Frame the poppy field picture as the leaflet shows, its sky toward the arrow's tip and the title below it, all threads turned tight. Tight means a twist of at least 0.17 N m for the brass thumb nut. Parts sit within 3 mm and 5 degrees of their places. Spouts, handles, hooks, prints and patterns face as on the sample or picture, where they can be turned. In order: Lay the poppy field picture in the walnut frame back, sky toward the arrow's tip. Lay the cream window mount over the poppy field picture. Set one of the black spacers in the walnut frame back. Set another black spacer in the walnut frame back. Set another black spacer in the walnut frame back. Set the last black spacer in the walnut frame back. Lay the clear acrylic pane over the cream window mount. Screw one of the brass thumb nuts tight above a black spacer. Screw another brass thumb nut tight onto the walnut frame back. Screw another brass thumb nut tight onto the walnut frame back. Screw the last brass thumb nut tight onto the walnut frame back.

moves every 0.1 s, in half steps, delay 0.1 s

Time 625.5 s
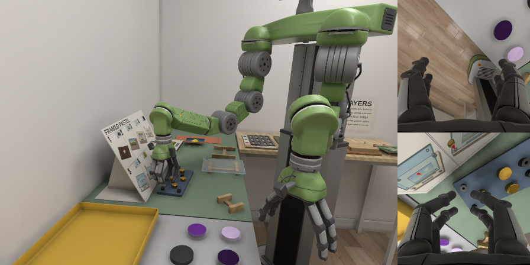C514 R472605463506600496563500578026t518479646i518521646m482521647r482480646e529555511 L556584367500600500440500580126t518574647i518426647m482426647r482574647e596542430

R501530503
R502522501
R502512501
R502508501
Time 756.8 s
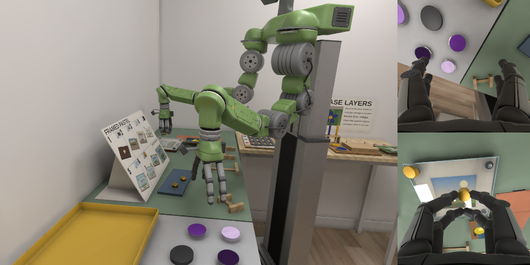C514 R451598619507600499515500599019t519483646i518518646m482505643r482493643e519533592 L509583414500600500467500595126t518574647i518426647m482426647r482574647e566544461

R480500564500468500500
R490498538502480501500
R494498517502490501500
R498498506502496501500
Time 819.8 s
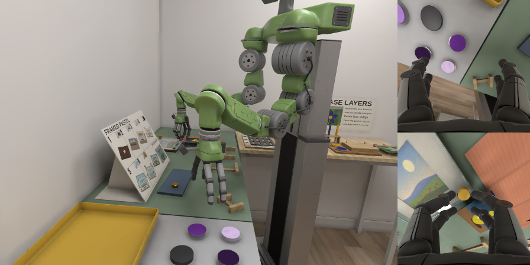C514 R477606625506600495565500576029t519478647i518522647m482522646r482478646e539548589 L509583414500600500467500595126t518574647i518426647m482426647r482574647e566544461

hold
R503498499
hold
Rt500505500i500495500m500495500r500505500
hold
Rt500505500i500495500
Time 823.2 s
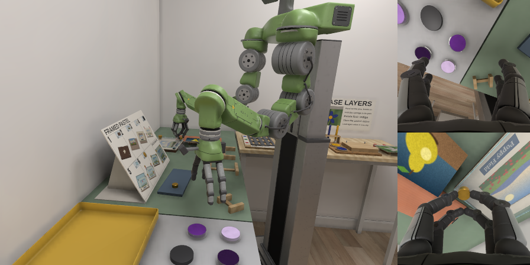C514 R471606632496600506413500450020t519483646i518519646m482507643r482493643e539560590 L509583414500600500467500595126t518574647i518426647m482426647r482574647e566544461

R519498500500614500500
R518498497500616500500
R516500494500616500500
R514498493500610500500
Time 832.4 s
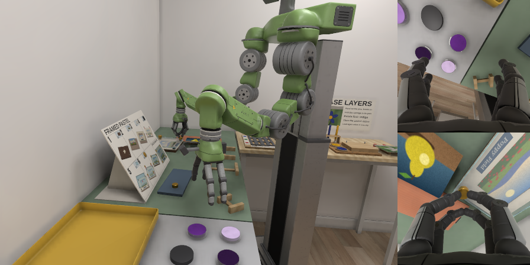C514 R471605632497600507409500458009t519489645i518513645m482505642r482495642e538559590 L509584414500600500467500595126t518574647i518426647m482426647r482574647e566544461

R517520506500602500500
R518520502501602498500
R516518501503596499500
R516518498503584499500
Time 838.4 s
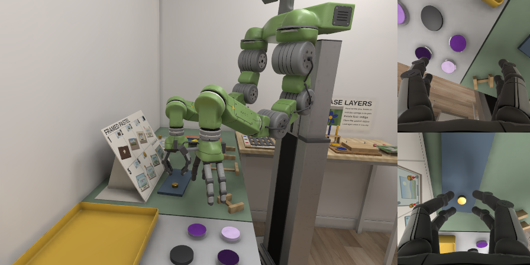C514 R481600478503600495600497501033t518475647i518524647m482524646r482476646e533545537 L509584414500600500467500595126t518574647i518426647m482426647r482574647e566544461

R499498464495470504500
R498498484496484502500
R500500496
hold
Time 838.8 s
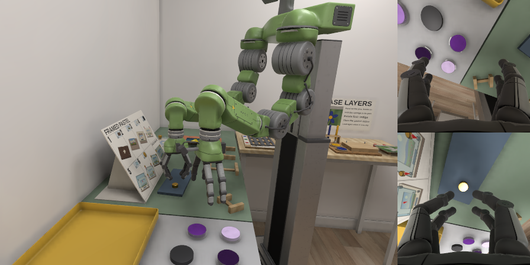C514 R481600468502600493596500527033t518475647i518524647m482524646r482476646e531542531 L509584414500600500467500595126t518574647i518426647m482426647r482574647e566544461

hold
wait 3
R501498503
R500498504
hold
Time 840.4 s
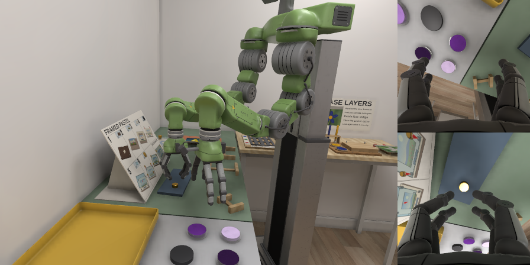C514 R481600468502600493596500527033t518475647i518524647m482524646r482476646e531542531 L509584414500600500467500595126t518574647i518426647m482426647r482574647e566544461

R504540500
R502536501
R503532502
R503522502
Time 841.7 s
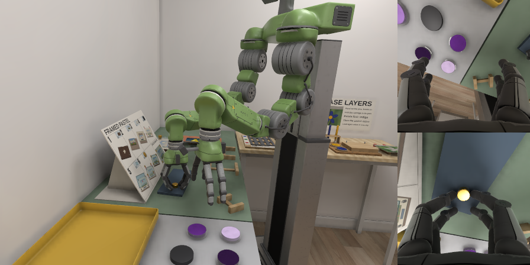C514 R481611468502600493596500527024t518480647i518520647m482520646r482480646e531544531 L509584414500600500467500595126t518574647i518426647m482426647r482574647e566544461

Rt501500500i500499500m500495500
Rt500504498i500493497m500495498r500505498
Rt500508497i500487495m500491496r500509496
Rt500512495i500482493m500487494r500513494
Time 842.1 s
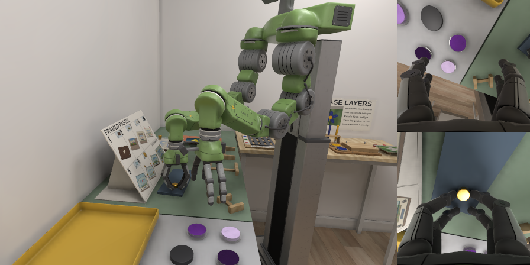C514 R481611468502600493596500527021t518481647i518518647m482514645r482485645e531544531 L509584414500600500467500595126t518574647i518426647m482426647r482574647e566544461

Ri500484494m500490496
Rt500513496i500483494m500493498r500507498
Rt500512496
hold
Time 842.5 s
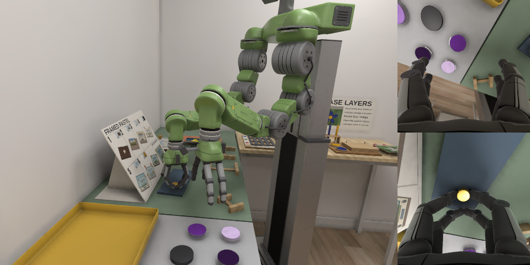C514 R481611468502600493596500527019t518483646i518517646m482506642r482494642e531544531 L509584414500600500467500595126t518574647i518426647m482426647r482574647e566544461

R502496501
R502482501
R501462503500498500500
R501448506t500511496i500485494m500497498r500503498
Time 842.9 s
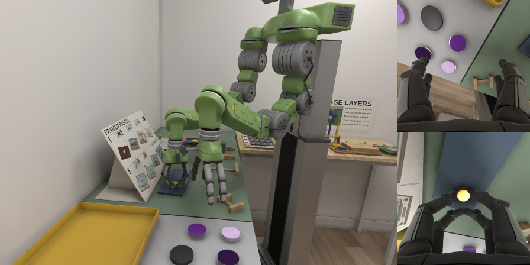C514 R481609468502600493596500527019t518483646i518517646m482506643r482494643e531544531 L509584414500600500467500595126t518574647i518426647m482426647r482574647e566544461

R501444510500498500500r500503499
R498446522500492500500i500485495m500497499
R493450541502486501500m500497499
R486468570502476501500i500484494r500504498
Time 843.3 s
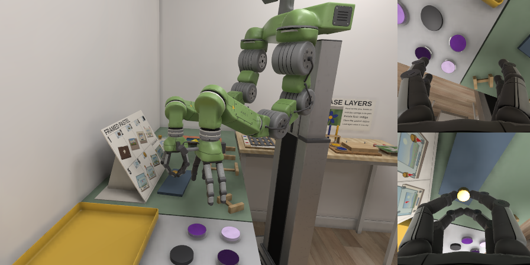C514 R480598471502600492595500531019t518483646i518517646m482507643r482493643e531542532 L509584414500600500467500595126t518574647i518426647m482426647r482574647e566544461

R480484594502466501500
R478496607503462499500
R478498612503460499500i501485495r500502499
R477500614503460499500
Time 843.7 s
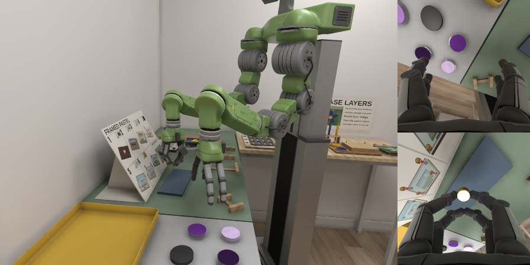C514 R476594489503600494585501552019t518483646i518517646m482507643r482494643e532544541 L509584414500600500467500595126t518574647i518426647m482426647r482574647e566544461

R480500613502460501500
R482500612502460501500
R486502615503458499500
R488502614503458499500
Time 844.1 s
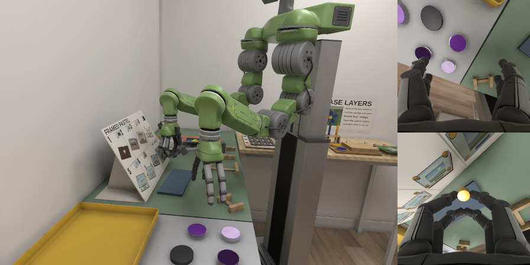C514 R471595512504600495567501574019t518483646i518518647m482507643r482493643e535544553 L509584414500600500467500595126t518574647i518426647m482426647r482574647e566544461

R493502614503460499500t500509496i501485494m500498499
R496502614500460500500
R500504614500458500500
R503506614503458499500t500511496i501484494m500496498r500503498
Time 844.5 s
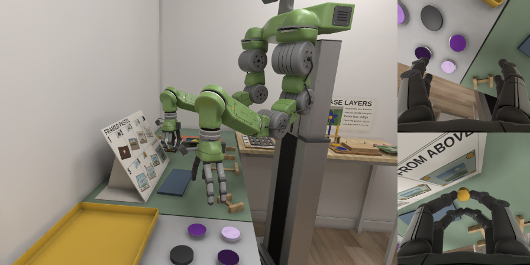C514 R469595536505600497543501590019t518483646i518517646m482507643r482493643e538544562 L509584414500600500467500595126t518574647i518426647m482426647r482574647e566544461

R506506613503460499500t500512496i501484494r500504498
R508504612501460498500i501483494m500495498r500505498
R511504612501460498500i501483494
R511506612501460498500i501483493
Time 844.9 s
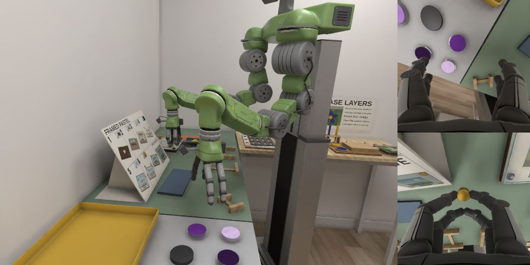C514 R470596559506600499515501599018t518483646i518517646m482506642r482494642e542542569 L509584414500600500467500595126t518574647i518426647m482426647r482574647e566544461

R512506610501460498500i501483493m500496498r500504498
R512504600500462500500t500511496i501484494
R511504586502468501500
R509502560503478499500i501485495m500497499r500503499
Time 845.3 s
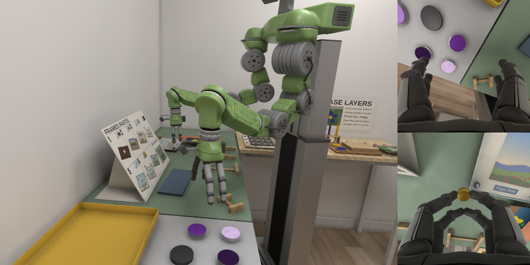C514 R472598581507600500488501599018t518483646i518517646m482506642r482494642e545540574 L509584414500600500467500595126t518574647i518426647m482426647r482574647e566544461

R505500537503486499500
R503500518i501485494
R502500508500496500500t500510496i501485494
Ri501485495m500498499r500503499
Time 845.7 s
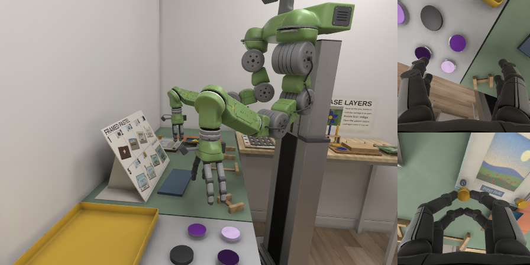C514 R473598588507600501479500598019t518483646i518518646m482507643r482493643e545539576 L509584414500600500467500595126t518574647i518426647m482426647r482574647e566544461

R502498501i501485495r500502499
Ri501485495
Ri501485495
Ri501485495
Ri501485495
Ri501485494
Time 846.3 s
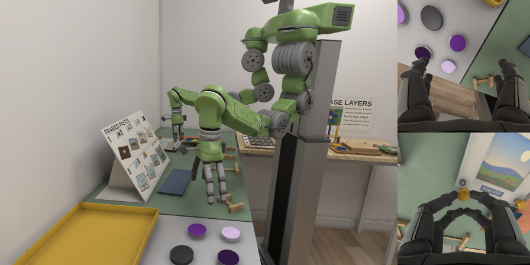C514 R473598588507600501479500598019t518483646i518518647m482507643r482493643e545539576 L509584414500600500467500595126t518574647i518426647m482426647r482574647e566544461

R503500499i502485494
Ri502485494
R503498499i502485495
Ri502485495
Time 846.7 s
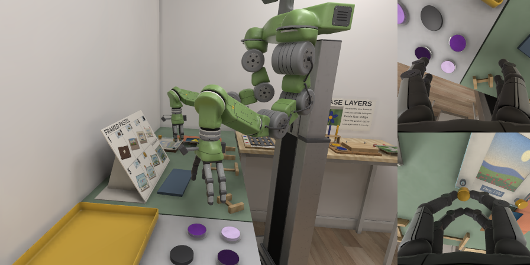C514 R473598588507600501479500598019t518483646i518517647m482507643r482493643e545539576 L509584414500600500467500595126t518574647i518426647m482426647r482574647e566544461

Ri502485495m500497499r500503499
Ri502485494
Ri502485494
Ri502485495m500498499r500502499
Ri502485495
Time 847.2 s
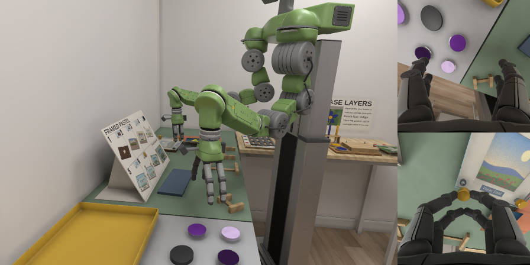C514 R473598588507600501479500598019t518483646i518518647m482507643r482493643e545539576 L509584414500600500467500595126t518574647i518426647m482426647r482574647e566544461

Ri502485495
R500504500t500509497i502485495
R497516498i502485495
R492524497i502485495
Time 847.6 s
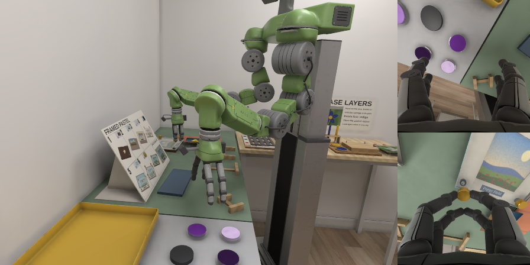C514 R473598588507600501479500598019t518483646i518518647m482507643r482493643e545539576 L509584414500600500467500595126t518574647i518426647m482426647r482574647e566544461

R492526497i502486494
R496522500i502486495
R498516499i502487495m500499499r500501499
R502510501i502487495
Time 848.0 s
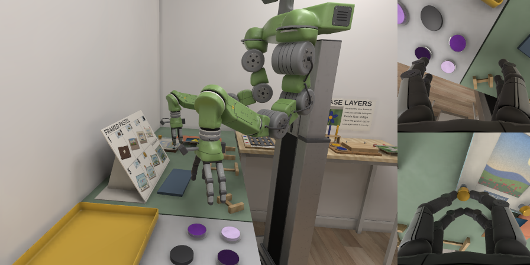C514 R471604587508600501479500598019t518483647i518517647m482507643r482493643e543542576 L509584414500600500467500595126t518574647i518426647m482426647r482574647e566544461

R502508501i502487496
R502508501t500510496i502486495m500498499r500502499
R502506501t500511496i502485494m500497499r500503499
Ri502484494
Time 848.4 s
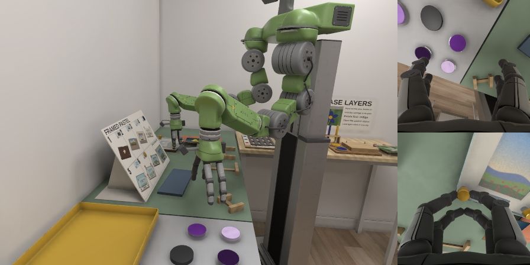C514 R471606587508600501479500598019t518483647i518518647m482507642r482493642e543543576 L509583414500600500467500595126t518574647i518426647m482426647r482574647e566544461

Ri502484494m500496499r500504499
Ri502484494
Ri502485494r500503499
Rt500510496i502485495m500497499
Rt500506498i501492497m500499499r500501499
Rt500501500i500499500m500499500r500501500
Rt500499500i500501500m500501500r500499500
Rt500498500i500501500m500502500r500498500
Rt500498500i500502500m500503500r500498500
Rt500498500i500502500m500503500r500497500
Rt500496500i500505500m500509502r500491502
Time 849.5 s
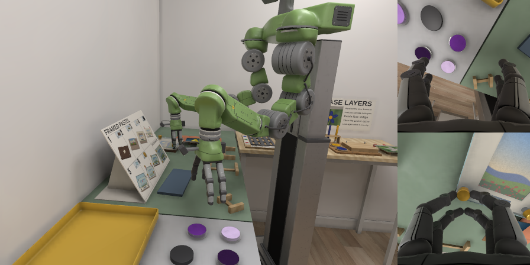C514 R471606587507600501479500598023t518480647i518519647m482508643r482492643e543543576 L509584414500600500467500595126t518574647i518426647m482426647r482574647e566544461

Rt500498500i500505500m500510503r500489503
Ri500505500m500510503r500490503
Ri500502500
Ri500499500m500504501r500496501
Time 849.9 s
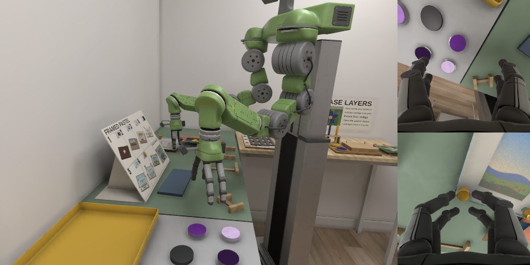C514 R471606587507600501479500598030t518477647i518524647m482518646r482482646e543543576 L509584414500600500467500595126t518574647i518426647m482426647r482574647e566544461

Ri500499500
R502496501
R502494501
R502492501t500506500i500495500m500495500r500505500
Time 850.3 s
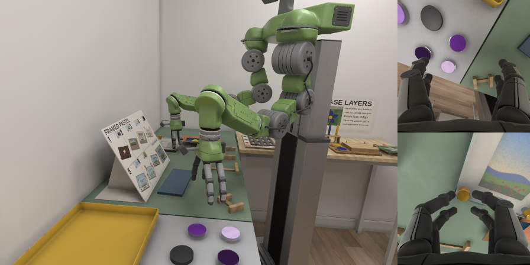C514 R471606588507600501479500598030t518477647i518524647m482522647r482478646e543543576 L509584414500600500467500595126t518574647i518426647m482426647r482574647e566544461

hold
Rt500506500i500495500m500495500
Rt500500499i500495500m500496500r500504500
Rt500503499i500498500m500499500r500501500
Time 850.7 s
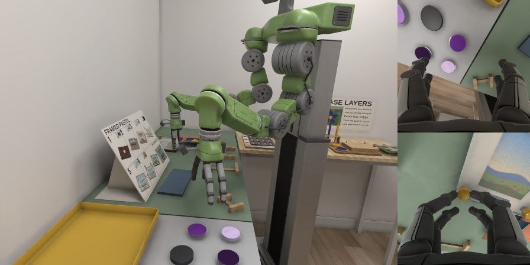C514 R471605587507600501479500598022t518481648i518520647m482517647r482483646e543542576 L509584414500600500467500595126t518574647i518426647m482426647r482574647e566544461

R502500501t500507498i500493498m500494498r500505498
Rt500511497i500489496m500490496r500510496
Rt500512495i500487494m500488495r500511495
Rt500511496i500487495m500492497r500508497
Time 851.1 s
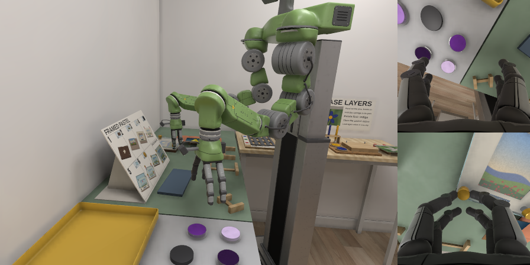C514 R471605587507600501479500598020t518482647i518518647m482509644r482490644e543542576 L509584414500600500467500595126t518574647i518426647m482426647r482574647e566544461

hold
R503500499500512500500m500498499
R502500497500536500500
R501498491500566500500
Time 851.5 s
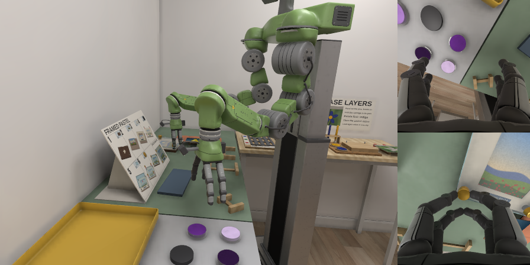C514 R471606587508600501484500599020t518483647i518518646m482506643r482493643e543543576 L509584414500600500467500595126t518574647i518426647m482426647r482574647e566544461

R500498488500592500500e497508501
R497500486500608500500e497508501
R494500487500616500500
R490498489500616500500
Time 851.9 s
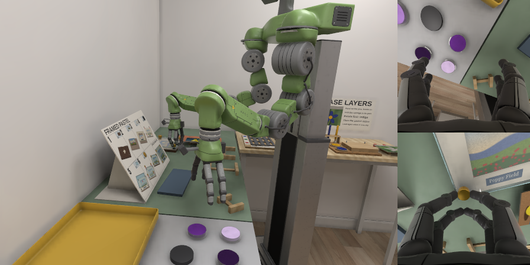C514 R471606584507600496549500587020t518483647i518518646m482506643r482493643e543544576 L509584414500600500467500595126t518574647i518426647m482426647r482574647e566544461

R489498491500616500500
R487500494500616500500
R485500497500618500500
R486498500500618500500
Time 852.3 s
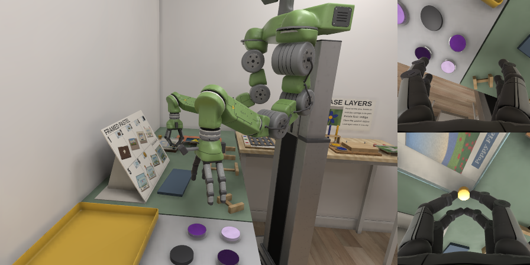C514 R468606582502600492597500523020t518483647i518518646m482506643r482493643e543549576 L509584414500600500467500595126t518574647i518426647m482426647r482574647e566544461

R486498503500618500500
R487500506500616500500
R489500510500616500500
R491498513500616500500
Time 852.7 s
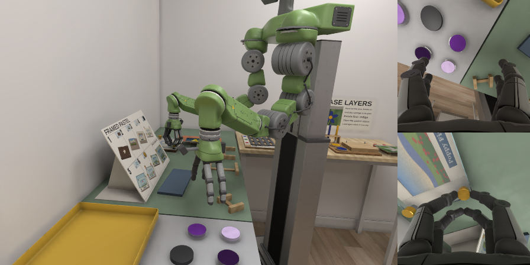C514 R464606583496600494582500443020t518483647i518518646m482506643r482493643e543553576 L509584414500600500467500595126t518574647i518426647m482426647r482574647e566544461

R493498515500616500500
R496500517500616500500
R499500516500616500500
R503500518500618500500
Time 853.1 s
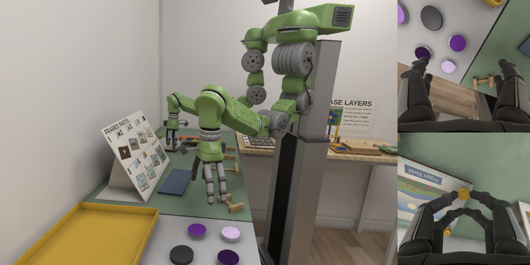C514 R463606586492600499515500401020t518483647i518519646m482506643r482493643e543556576 L509584414500600500467500595126t518574647i518426647m482426647r482574647e566544461

R506498516500618500500
R509498515500616500500
R511500512500616500500
R514498511500616500500
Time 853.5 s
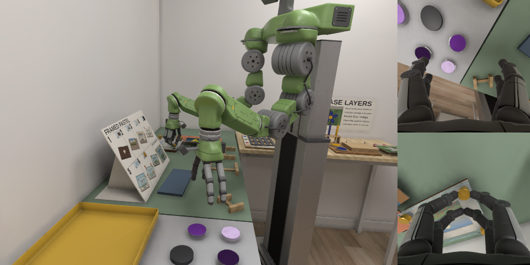C514 R464606590494600505437500423020t518483647i518519646m482506643r482493643e542559576 L509584414500600500467500595126t518574647i518426647m482426647r482574647e566544461

R516498508500616500500
R518500505500616500500
R518498502500616500500e496498500
R517498499500612500500
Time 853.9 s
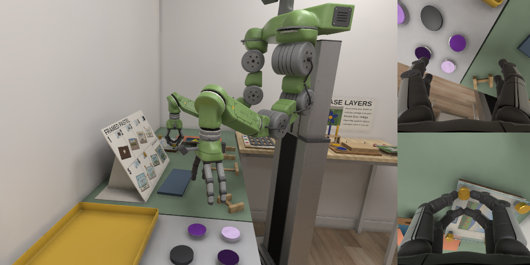C514 R467606591499600508400500495020t518483647i518519646m482506643r482493643e542560576 L509584414500600500467500595126t518574647i518426647m482426647r482574647e566544461

R515500495500604500500
R510500495500582500500t500505498i500492497m500499499r500501499
R507498497500552500500t500501500i500499500m500499500r500501500
R504498500500524500500t500499500i500501500m500501500r500499500
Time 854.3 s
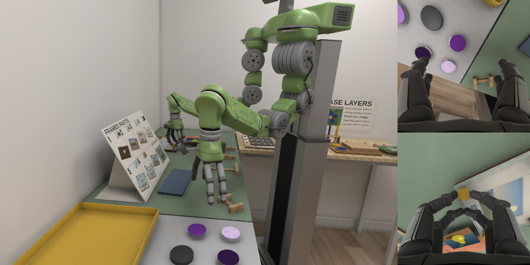C514 R470606590504600507418500557020t518482647i518519646m482507643r482493643e541560576 L509584414500600500467500595126t518574647i518426647m482426647r482574647e566544461

R503498499500508500500t500499500i500502500m500502500r500498500
Rt500499499i500502500m500503500r500497500
Rt500498499i500503500m500503500r500497500
Rt500496500i500504500m500509502r500491502
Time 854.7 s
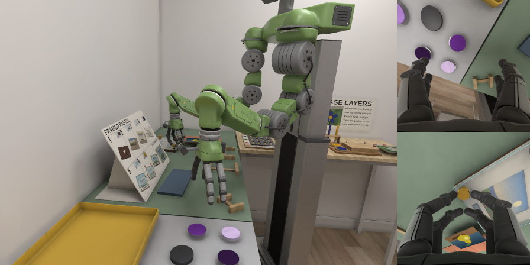C514 R470606590505600506422500563025t518480647i518521647m482509643r482491643e541561576 L509584414500600500467500595126t518574647i518426647m482426647r482574647e566544461

Rt500497500i500502500m500510503r500490503
R501498503500488500500i500499500m500510503r500491503
R498498503500464500500i500499500r500494502
R494500506500436500500m500504501r500496501
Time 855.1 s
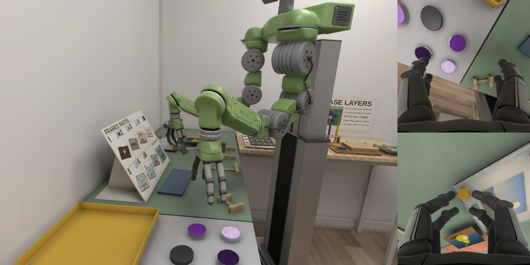C514 R470605590505600507418500558030t518477647i518523647m482519646r482481646e541560576 L509584414500600500467500595126t518574647i518426647m482426647r482574647e566544461

R490500505499408502500
R485500505500390500500
R484498502500384500500m500501500
R485498497500382500500
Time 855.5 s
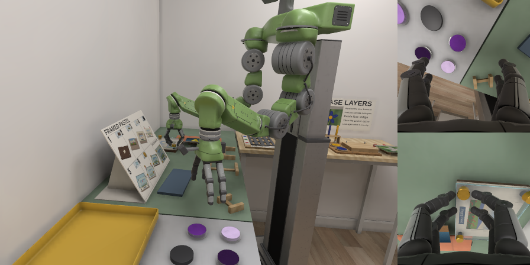C514 R467606591500600508400500494030t518477647i518522647m482522646r482478646e542560576 L509584414500600500467500595126t518574647i518426647m482426647r482574647e566544461

R487500494500384500500
R489498491500384500500
R490498489500382500500
R493498486497382501500
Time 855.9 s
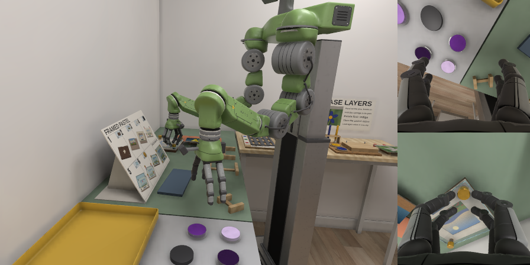C514 R464605589494600505437501422030t518477647i518522647m482522646r482478646e542559576 L509584414500600500467500595126t518574647i518426647m482426647r482574647e566544461

R495498485499382502500
R499500483500384500500
R504500483500384500500
R507498485500384500500
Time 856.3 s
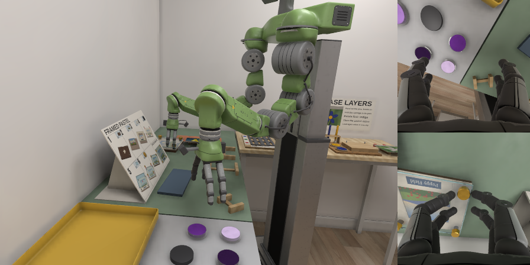C514 R462606586493600499516500401030t518477647i518522647m482522646r482478646e542557576 L509584414500600500467500595126t518574647i518426647m482426647r482574647e566544461

R509498487500382500500
R512498489500382500500
R516500489500382500500
R517500492499384502500
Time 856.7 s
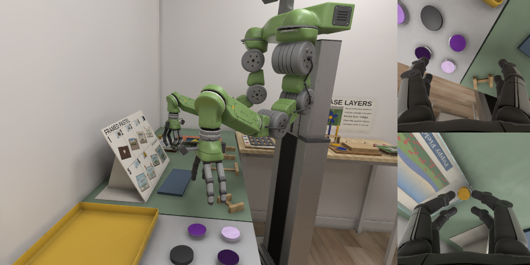C514 R464606583496600494584500446030t518477647i518522647m482522646r482478646e542554576 L509584414500600500467500595126t518574647i518426647m482426647r482574647e566544461

R519500496499382502500
R519498500500382500500
R518498505500382500500
R515498507500382500500
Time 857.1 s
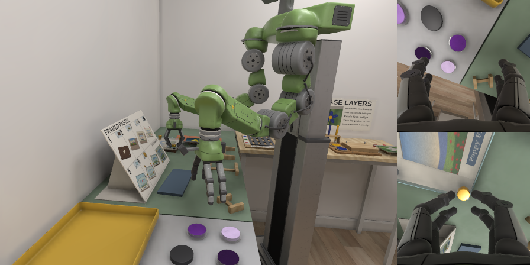C514 R468606582502600493597500526030t518477647i518522647m482522646r482478646e543551576 L509584414500600500467500595126t518574647i518426647m482426647r482574647e566544461

R515500510500384500500
R514500511500384500500
R510498514500382500500
R506498516500386500500
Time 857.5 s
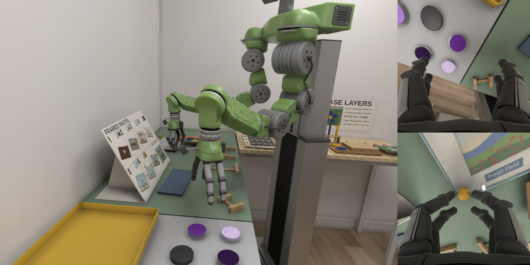C514 R471606584507600496546500589030t518477647i518522647m482522646r482478646e543547576 L509584414500600500467500595126t518574647i518426647m482426647r482574647e566544461

R504498517500394500500
R501500513500416500500
R502500508500448500500
R502498504500474500500
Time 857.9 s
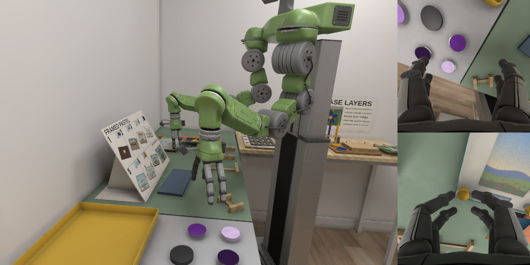C514 R471606587508600501485500599030t518477647i518522647m482522646r482478646e543544576 L509584414500600500467500595126t518574647i518426647m482426647r482574647e566544461

hold
hold
hold
Rt500505500i500495500m500495500r500504500
hold
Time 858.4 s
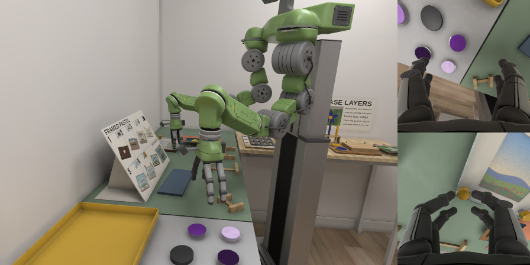C514 R471606588508600502474500596029t518477647i518522647m482522646r482478646e543543576 L509584414500600500467500595126t518574647i518426647m482426647r482574647e566544461

Rt500505500i500495500r500504500
Ri500499500m500495500r500504500
Rt500502499i500497499m500498499r500502499
Rt500506498i500491497m500494498r500506498
